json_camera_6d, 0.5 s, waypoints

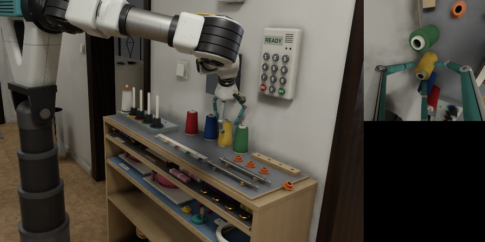R 174 12 1321, 8 74 67, -99 14 -4, 64, tips 0 -38 200, 33 19 200, -34 19 200. Base. Camera 477, 3 -96 -28
{"arm": {"position": [0.174, 0.012, 1.321], "rotation": [0.121, 0.663, -0.738, -0.990, 0.138, -0.038], "gripper": 0.064, "thumb": [0.000, -0.038, 0.200], "index": [0.033, 0.019, 0.200], "middle": [-0.034, 0.019, 0.200]}, "base": [0.000, 0.000, 0.000]}

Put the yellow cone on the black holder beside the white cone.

{"arm": {"position": [0.174, 0.019, 1.327], "rotation": [0.122, 0.665, -0.737, -0.989, 0.140, -0.037], "gripper": 0.065, "thumb": [0.000, -0.038, 0.200], "index": [0.033, 0.019, 0.199], "middle": [-0.034, 0.020, 0.200]}, "base": [0.000, 0.000, 0.000]}
